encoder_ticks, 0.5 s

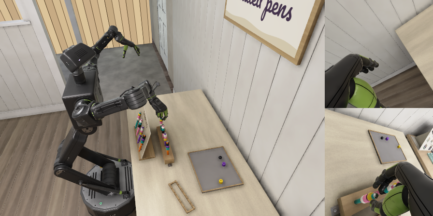R joints 116 21 -117 110 -98 93 -49, 461 -122 155, -4 -3 -100, 67 -74 -1, 22, tips 15 28 124, 24 65 126, 6 65 125, -10 40 66, -21 39 59. L joints 89 93 -43 116 -88 99 -151, 339 432 347, 0 0 -100, -99 -10 0, 96, tips 15 12 123, 21 -106 124, 4 -106 125, -13 -107 122, -28 -104 102. Torso joints 415. Base. Camera 311 -1145 1035, 12 78 -62, 98 -19 -5
3370,2287,721,3295,930,3103,1486,22,15,28,124,24,65,126,6,65,125,-10,40,66,-21,39,59,3061,3105,1561,3371,1052,3173,326,96,15,12,123,21,-106,124,4,-106,125,-13,-107,122,-28,-104,102,415,0,0,2048

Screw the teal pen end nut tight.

3374,2301,724,3318,916,3089,1465,12,15,32,124,24,59,125,6,60,125,-10,40,66,-21,39,59,3061,3105,1561,3371,1052,3173,326,96,15,12,123,21,-106,124,4,-106,125,-13,-107,122,-28,-104,102,415,0,0,2048
